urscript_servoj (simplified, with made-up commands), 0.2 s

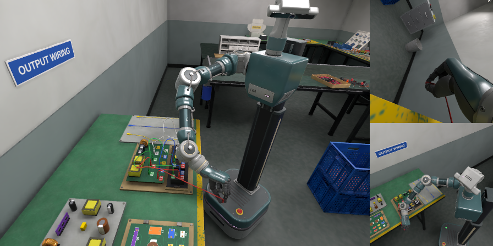R joints 85 4 -123 61 0 45 39, 523 207 804, 18 53 -83, -70 66 27, 0, tips 16 38 124, 19 52 126, 6 45 63, -10 43 56, -22 42 51. Torso joints 654. Base. Camera 942 457 1425, -55 -64 -54, -78 62 5
servoj([1.4751, 0.0694, -2.1454, 1.0720, -0.0057, 0.7884, 0.6802])
rq_move(255)
set_thumb([0.016, 0.038, 0.124])
set_index([0.019, 0.052, 0.126])
set_middle([0.006, 0.045, 0.063])
set_ring([-0.010, 0.043, 0.056])
set_little([-0.022, 0.042, 0.051])
set_torso([0.654])
set_base([0.000, 0.000, 0.0000])

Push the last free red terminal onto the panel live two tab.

servoj([1.4736, 0.0596, -2.1495, 1.0528, -0.0083, 0.8158, 0.6862])
set_thumb([0.018, 0.051, 0.119])
set_index([0.019, 0.038, 0.120])
set_ring([-0.011, 0.043, 0.056])
set_little([-0.021, 0.041, 0.051])
set_base([0.000, 0.000, -0.0004])
